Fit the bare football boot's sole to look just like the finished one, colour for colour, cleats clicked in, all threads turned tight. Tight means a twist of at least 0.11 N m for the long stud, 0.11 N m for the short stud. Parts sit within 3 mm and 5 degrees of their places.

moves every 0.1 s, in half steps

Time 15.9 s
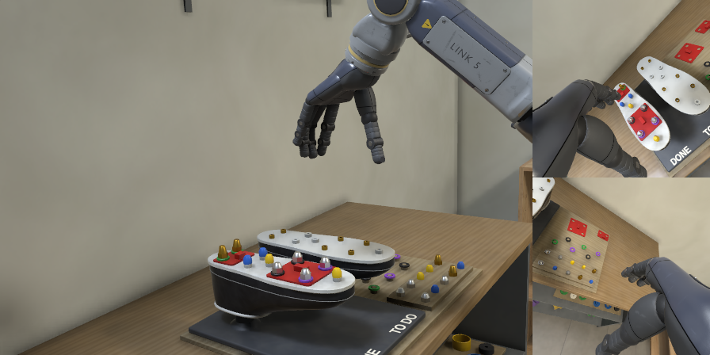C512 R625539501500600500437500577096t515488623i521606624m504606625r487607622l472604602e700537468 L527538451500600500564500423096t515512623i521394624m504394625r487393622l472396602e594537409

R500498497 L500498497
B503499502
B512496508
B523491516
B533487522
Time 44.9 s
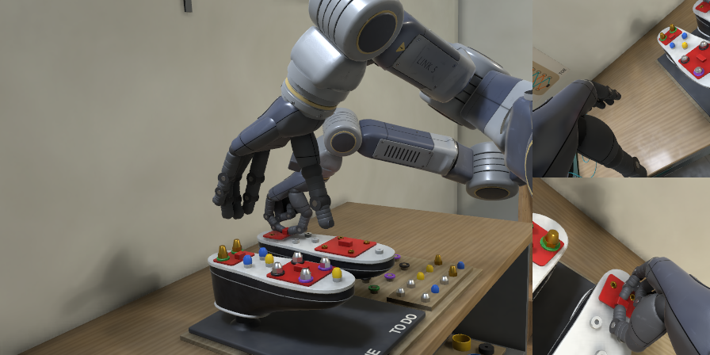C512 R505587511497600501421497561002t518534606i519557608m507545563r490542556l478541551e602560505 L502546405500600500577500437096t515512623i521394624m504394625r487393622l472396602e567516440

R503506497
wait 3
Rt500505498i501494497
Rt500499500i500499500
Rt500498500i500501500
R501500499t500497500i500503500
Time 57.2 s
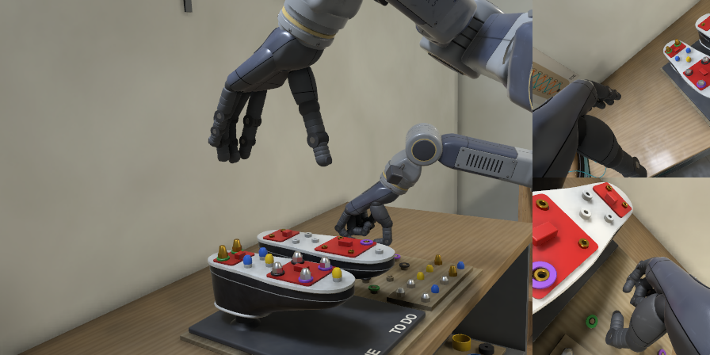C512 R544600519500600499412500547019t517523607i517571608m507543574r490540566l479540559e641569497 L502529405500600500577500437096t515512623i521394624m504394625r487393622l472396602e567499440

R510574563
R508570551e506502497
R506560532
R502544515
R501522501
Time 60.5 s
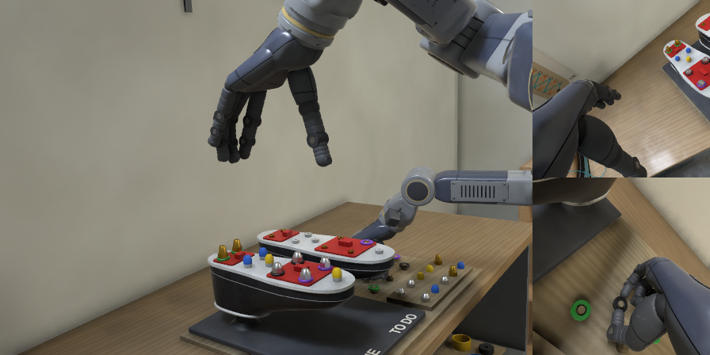C512 R545620530500600500412500547009t518528607i518562608m507543574r490540566l478539560e642572493 L502529405500600500577500437096t515512623i521394624m504394625r487393622l472396602e567499440

Rt500500499i500499499
Rt500502498i501497498m500500497r500501498l501501498
Rr500500497
R500486497t500504499i500496499m500500497r500500497l501500497
R500464497t500503499i500496499m500500497r500500497l500500498
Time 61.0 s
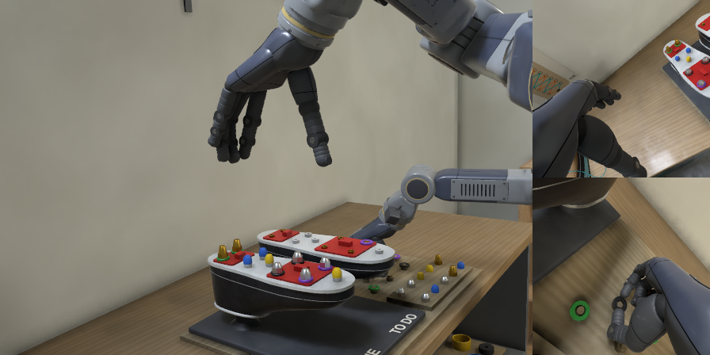C512 R545618530500600500412500547009t518529607i518562608m507544571r490540563l479539557e642572494 L502529405500600500577500437096t515512623i521394624m504394625r487393622l472396602e567499440

R497438492m500500497r500500497l500500498
R491416481m500500497l500500498e494478527
R481404464e484472532
R472406447m500501498r500501498l500501498e470472530
R462414432e457474526
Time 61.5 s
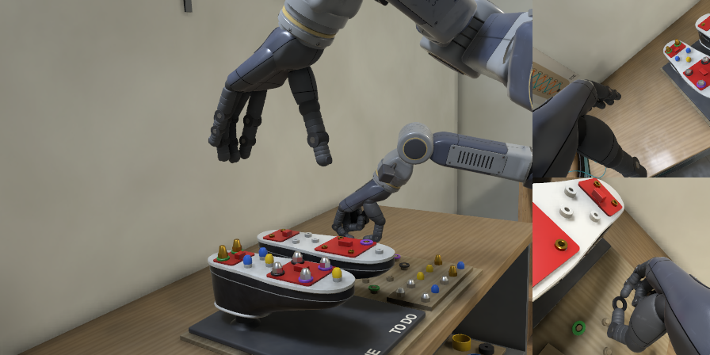C512 R540595521500600500412500547009t518530607i518562609m507544567r490541560l479540554e639566500 L502529405500600500577500437096t515512623i521394624m504394625r487393622l472396602e567499440

R454424423e444474522
R451436417e437474518
R448446412e430474512
R448458409e428478502
R449476410e430482493
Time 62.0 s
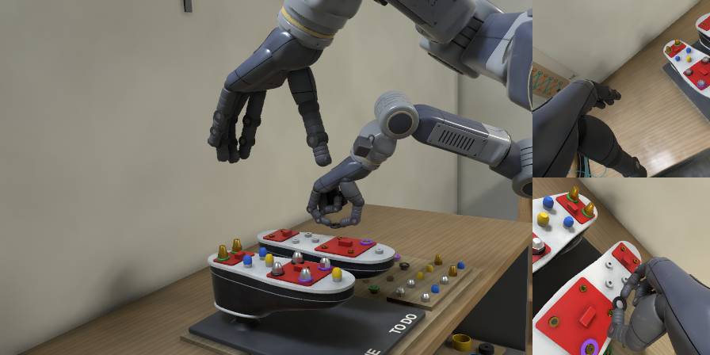C512 R526581498500600500412500547009t518530607i518562609m507545566r490541559l478541553e622559503 L502529405500600500577500437096t515512623i521394624m504394625r487393622l472396602e567499440

R460498425e446492488
R474520452
R488526478
R497514492
hold
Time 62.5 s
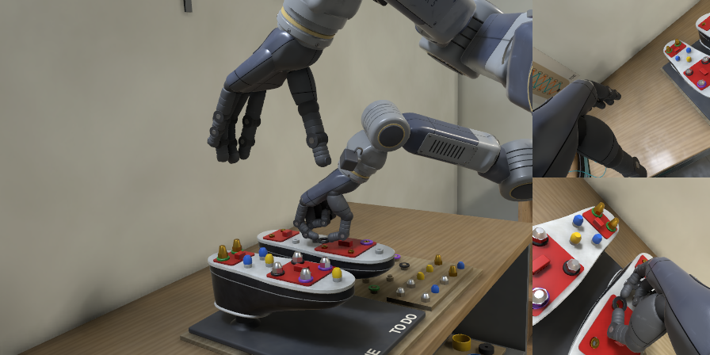C512 R521584489501600500412501547009t518530607i518562609m507545566r490541559l478541553e614560501 L502529405500600500577500437096t515512623i521394624m504394625r487393622l472396602e567499440

hold
hold
R503504497497500503500
R503510497496500502500
R501510499497500500500
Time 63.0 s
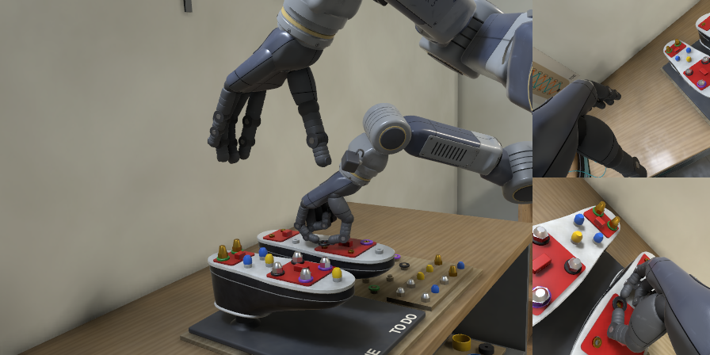C512 R521586489500600498412501547009t518530607i518562609m507545566r490541559l478541553e615561500 L502529405500600500577500437096t515512623i521394624m504394625r487393622l472396602e567499440

R501506499
R501506499
R501504499
R501502499
Rt499502499i501495497r499501500
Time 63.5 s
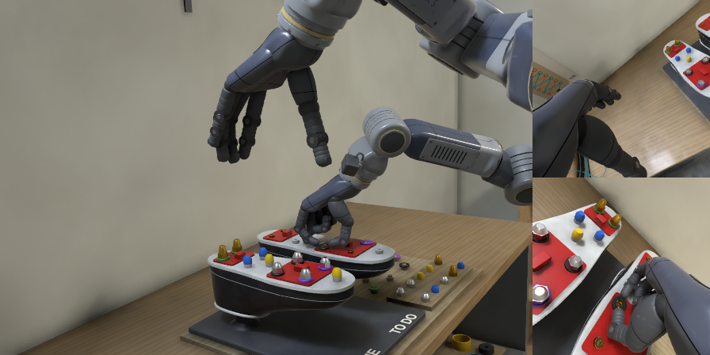C512 R521587489500600498412501547009t518530607i518562609m507545566r490541559l478541553e615561500 L502529405500600500577500437096t515512623i521394624m504394625r487393622l472396602e567499440

hold
hold
hold
hold
Ri501496498
Rt500501499i500498499
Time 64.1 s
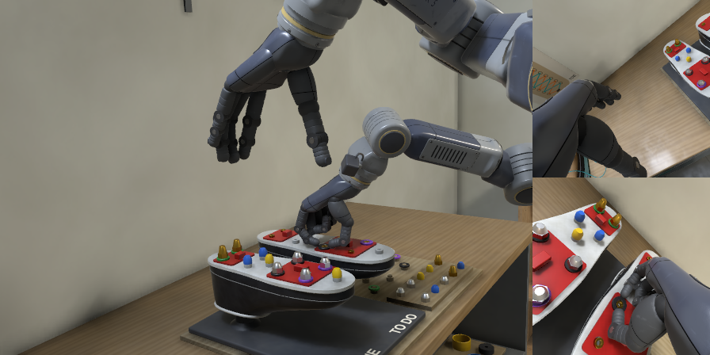C512 R521587489500600498412501547009t517529607i518562608m507545566r490542559l478541553e615561500 L502529405500600500577500437096t515512623i521394624m504394625r487393622l472396602e567499440

Rt500499500i500501500
Rt500498500i500502500
Rt500496500i500504500
Rt500493501i499508500m500499503r500500502l500500502
Rt500495500m500499505r500500503
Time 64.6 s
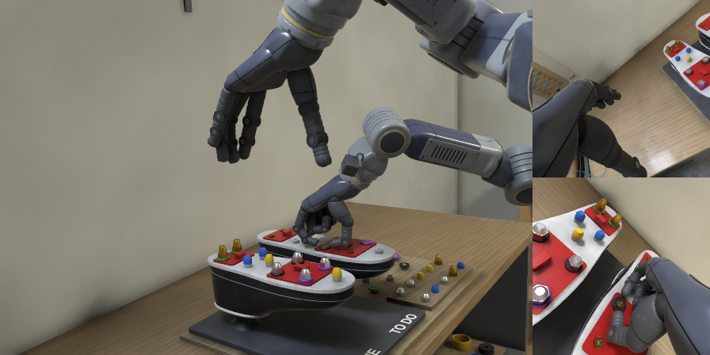C512 R521587489500600498412501547015t517525607i518566608m507544567r490542559l478541554e615561500 L502529405500600500577500437096t515512623i521394624m504394625r487393622l472396602e567499440

Rt499498499m500500506r500501503
R501498499m499500505r500500502l500500502
R506484505r500500502
R512468514r500500502l500500502
R529470540r500500502
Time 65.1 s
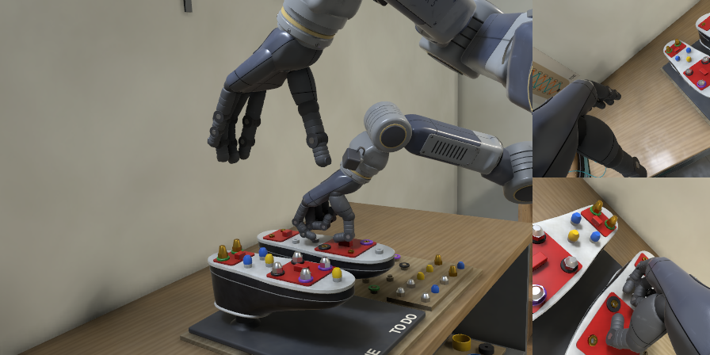C512 R522584491500600498412501547019t516523607i517571608m506544574r490542563l478541557e616560501 L502529405500600500577500437096t515512623i521394624m504394625r487393622l472396602e567499440

R547488567e550500519
R559508584r500499501l501500501e569508514
R563520588e572514504
R563528588r500499501l501499501e569516496
R562534587501500499500e565516492
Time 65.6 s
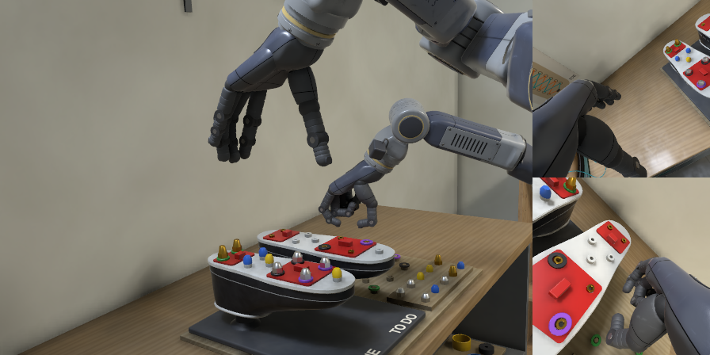C512 R537586513499600498412501547019t516523607i517571608m506544574r490541565l478540558e633563503 L502529405500600500577500437096t515512623i521394624m504394625r487393622l472396602e567499440

R559540587e556512489
R557542585l500499501e551510489
R557544582e543508488
R557546582503500500500e536506490
R557548582e531504493
